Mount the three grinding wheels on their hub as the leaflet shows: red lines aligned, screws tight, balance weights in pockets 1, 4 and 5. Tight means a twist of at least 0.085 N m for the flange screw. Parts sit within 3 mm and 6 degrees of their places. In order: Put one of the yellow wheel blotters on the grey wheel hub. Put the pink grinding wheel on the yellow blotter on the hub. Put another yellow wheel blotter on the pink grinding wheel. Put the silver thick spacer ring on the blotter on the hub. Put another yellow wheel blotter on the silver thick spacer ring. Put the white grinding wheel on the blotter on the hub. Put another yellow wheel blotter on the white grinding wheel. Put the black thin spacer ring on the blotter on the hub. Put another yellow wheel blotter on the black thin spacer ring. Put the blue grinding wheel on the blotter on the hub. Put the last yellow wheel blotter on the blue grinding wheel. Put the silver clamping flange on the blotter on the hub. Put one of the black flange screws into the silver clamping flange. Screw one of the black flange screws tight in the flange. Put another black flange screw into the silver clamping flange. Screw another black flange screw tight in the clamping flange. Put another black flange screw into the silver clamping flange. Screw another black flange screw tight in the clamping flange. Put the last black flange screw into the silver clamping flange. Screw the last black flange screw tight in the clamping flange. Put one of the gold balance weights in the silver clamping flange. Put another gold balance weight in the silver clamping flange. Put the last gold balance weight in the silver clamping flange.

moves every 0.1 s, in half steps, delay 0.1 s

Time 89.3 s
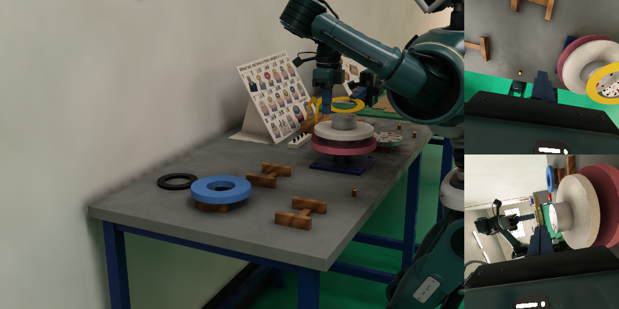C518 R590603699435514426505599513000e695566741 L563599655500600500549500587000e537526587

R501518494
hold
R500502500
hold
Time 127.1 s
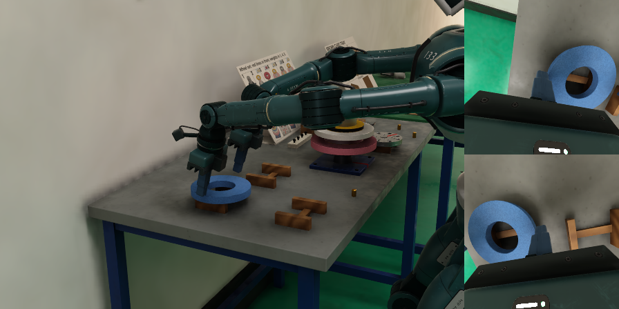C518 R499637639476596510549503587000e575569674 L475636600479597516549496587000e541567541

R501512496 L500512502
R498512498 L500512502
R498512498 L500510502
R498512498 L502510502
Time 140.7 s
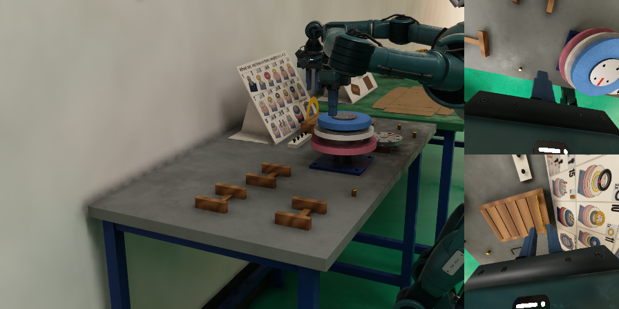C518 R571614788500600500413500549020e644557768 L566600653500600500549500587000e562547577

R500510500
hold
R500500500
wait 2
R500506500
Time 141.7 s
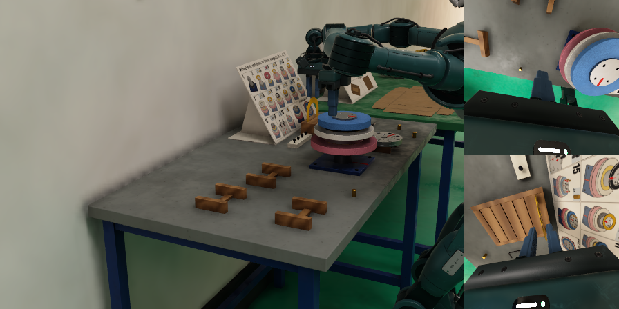C518 R572620789500600500413500549020e644560768 L566600653500600500549500587000e562547577

R500520498
hold
hold
R500500500500500500480
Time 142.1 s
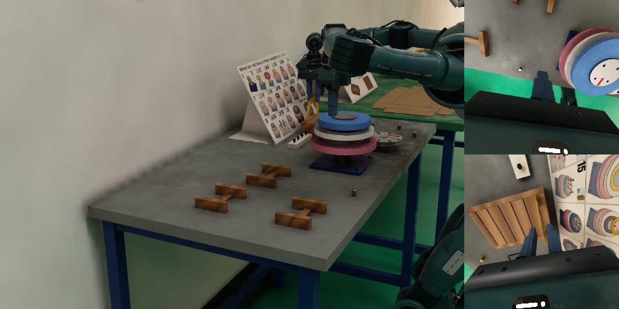C518 R572624788500600500413500549020e645562769 L566600653500600500549500587000e562547577

hold
hold
hold
hold
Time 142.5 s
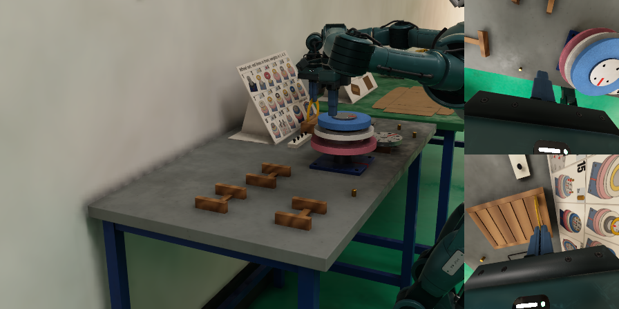C518 R572624789500600500413500549001e645562769 L566600653500600500549500587000e562547577

hold
R500490498
R500476498
R500456500
R500440498
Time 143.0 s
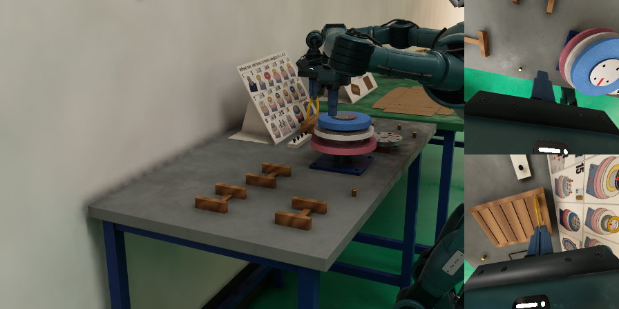C518 R572621788500600500413500549000e645561769 L566600653500600500549500587000e562547577

R504430486494504497500
R508426469484512496500
R512432441473522492500
R517438416461532489500
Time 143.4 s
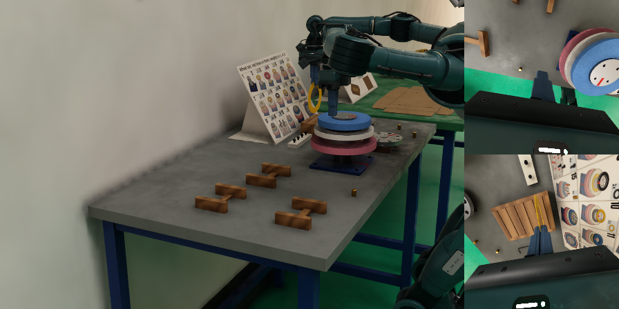C518 R573606784502600493416505554000e645555768 L566600653500600500549500587000e562547577

R520446398453538486500
R523452392450540483500
R523460388448542483500
R521466386446542483500
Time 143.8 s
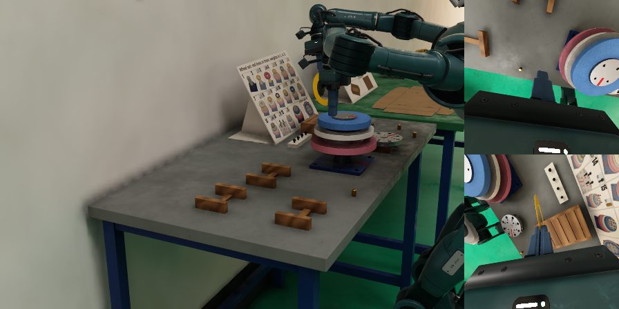C518 R578595763506592460435533568000e647554769 L566600653500600500549500587000e562547577

R520474384446542485500e547526528
R518484383446542485500
R517496385446542483500
R517508389446542483500
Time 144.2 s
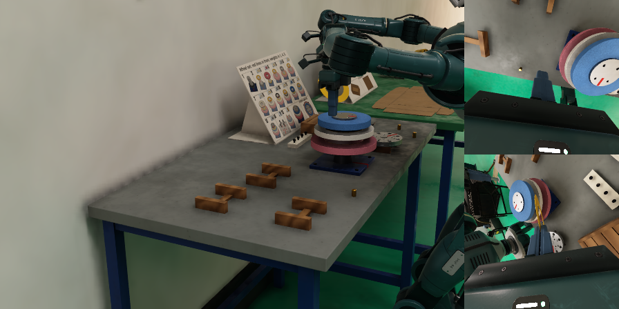C518 R582590739498571429462565566000e656559775 L566600653500600500549500587000e562547577

R515520391448544483500
R514528395448544485500
R512536399446542485500
R511542405448542485500
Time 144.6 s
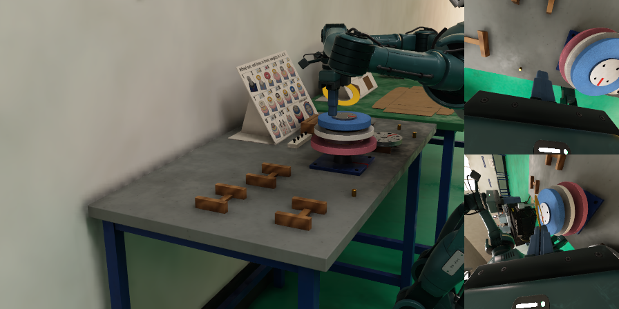C518 R585594717480542411488589544000e669570779 L566600653500600500549500587000e562547577

R509546418455538486500
R509548437465530489500e529550494
R505540460477518493500
R502528482488510496500
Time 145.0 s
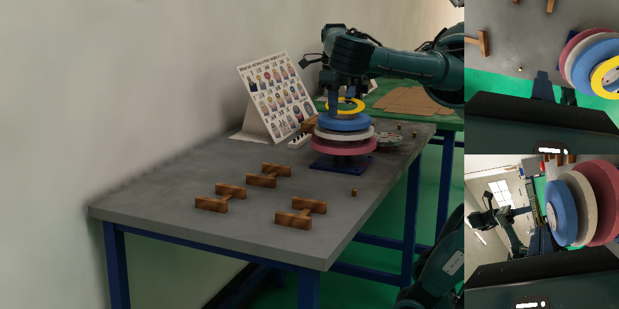C518 R587603701462518409505598518000e677582779 L566600653500600500549500587000e562547577

R501514494
hold
hold
R498502498
R497502496
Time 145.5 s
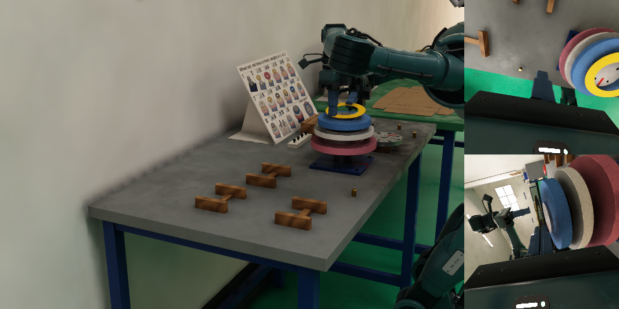C518 R588606700459516410506599514000e678585779 L566600653500600500549500587000e562547577

R495506493
R493508493
R497512494
R498512498
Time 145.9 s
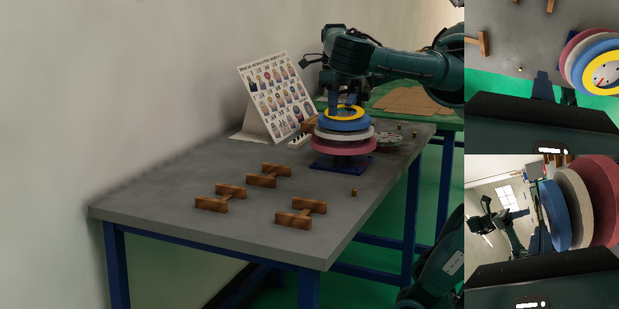C518 R586607698459516410506599515000e677586778 L566600653500600500549500587000e562547577

R500508500
R502504502
hold
hold
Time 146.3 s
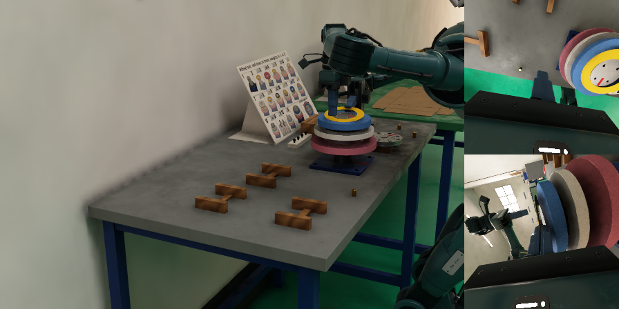C518 R586608698459516410506599514000e677587778 L566600653500600500549500587000e562547577

R500500500
hold
R500500500500500500510 L502500502
R500500500504500499508 L511500512500496500500
R500500500506500497500 L525500524500492500500
R500500502513500494500 L547500543500486500500
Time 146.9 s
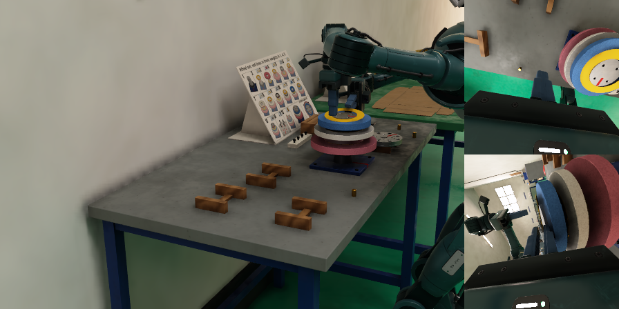C518 R587609698459516410507599515010e677586778 L567600654500600500548500588000e562546578

R500502500519500491500 L565500559502480500500
R500502500528500488500 L574500568502476500500
R502504502530500486500 L575500571502474500500e494472592
R505502511528500488500 L577500571502474500500e501468597
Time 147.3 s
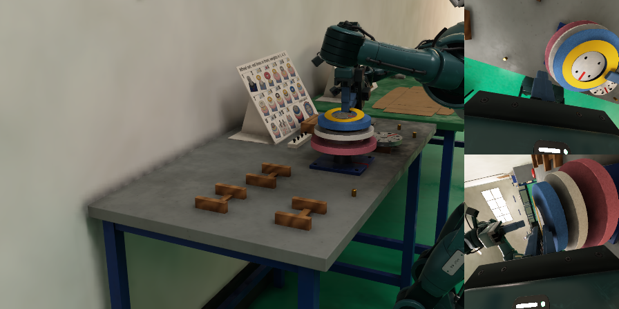C518 R587609698461531413513595528007e674579780 L579600665500600501536499593000e559543592

R511500526524500489500 L577500571502476500500
R525500542525494491500 L575504571502476498500
R539504556531486494500 L572512568502476498500
R553508570543476494500 L568522564502474500500
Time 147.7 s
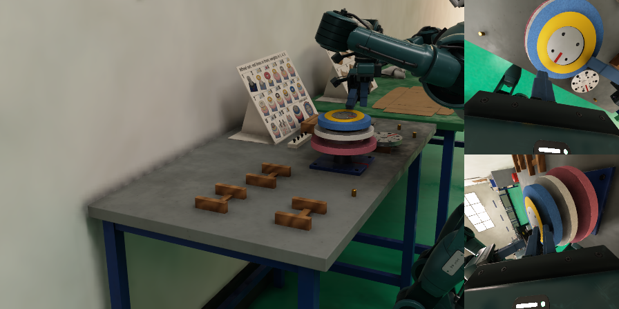C518 R589609703465550421519587546007e674568781 L595601680500600502519499598000e560538613

R562512579553470495500e526446501 L567532559502474500500
R565520583559466494500 L563546557502476500500
R564532581559464494493 L557556554502476498500e531512585
R560542577559462494500 L556564552502476498500e531516581
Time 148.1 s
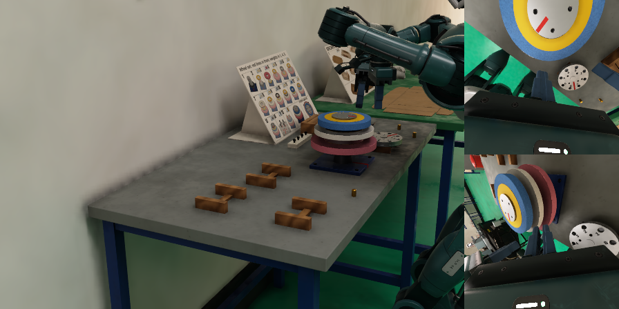C518 R601612719481576438509564576007e681558782 L609607692500600502501498600000e565538632

R555554574559462494500 L552572549502476500500e532528577
R549566569557464494500 L550574547502476500500
R542572562555466493500 L546572545504478501500
R534570549545472494500 L538568535502482500500
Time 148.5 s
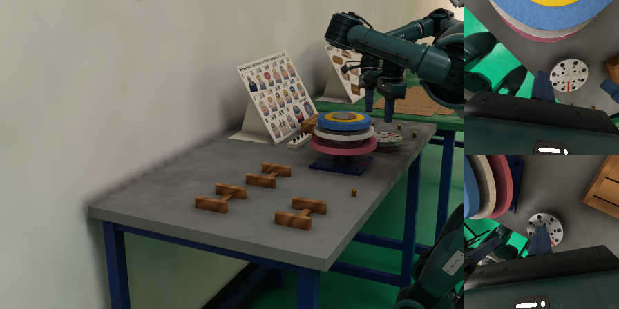C518 R612623735496596472488528595000e682554781 L621622703499600502483498598000e572544649

R522564535533480496500 L527560526502488500500
R511548520518488498500 L514544514502492500500
R505530507 L505526505
R502512500 L500512500
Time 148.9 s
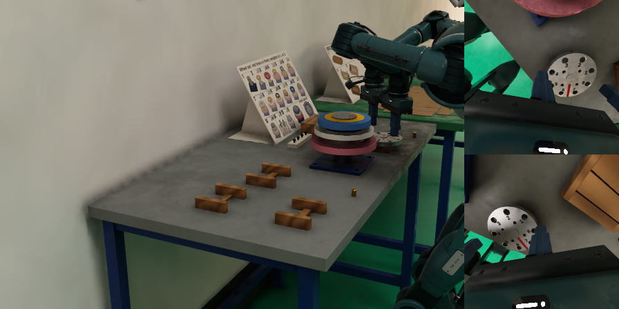C518 R617636743501600496473504596000e678555781 L627634709499600503473497596000e578551658

hold
L500500500
hold
R500500500
R500502500 L500502500
R502504500 L502506500
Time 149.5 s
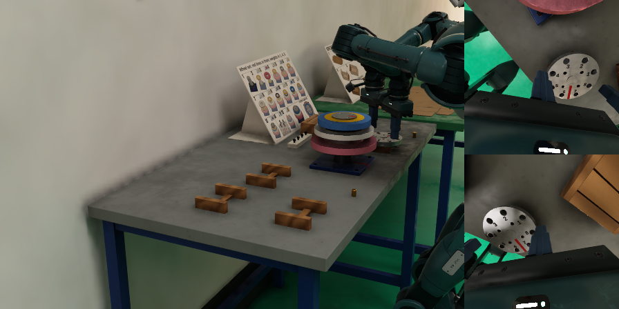C518 R618637743501600496473504596000e678556781 L627636709499600504473496596000e578551659

R502508502 L504508501
R504510503 L504510501
R504510503 L504510501
R502510500 L504510503
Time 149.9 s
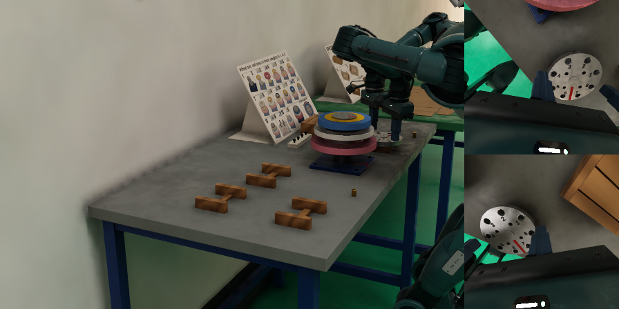C518 R618639743501600496473504596000e678557781 L628638709499600504473496596000e578552659

R500510498 L504512503
R500512498 L502512502
R500510498 L502512500
R500510498 L500512502
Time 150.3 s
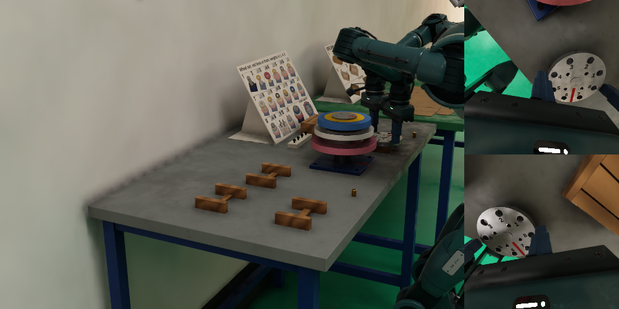C518 R618641743501600496473504596000e678558781 L628640710499600504473496596000e579554660

R500510498502500500500 L500512502
R500510500 L500510502
R500508500 L500508502
R500506500 L500506502
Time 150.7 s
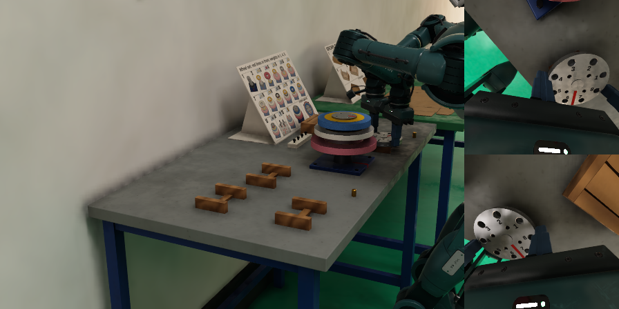C518 R618643743501600497473503596000e677558781 L628642710499600504473496596000e579555661

hold
hold
hold
R503500492 L497500506
R506500487 L496500514
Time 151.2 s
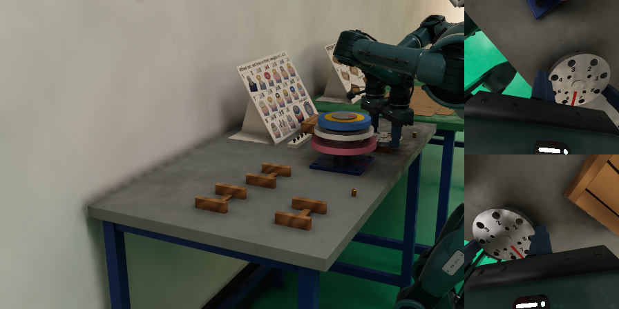C518 R618644743501600497473503596000e677559781 L628643710499600504473496596000e580556661

R507500481 L496500518
R507498475 L493500521
R507490475 L493492523504500501500
R508478473 L491478521506502501500
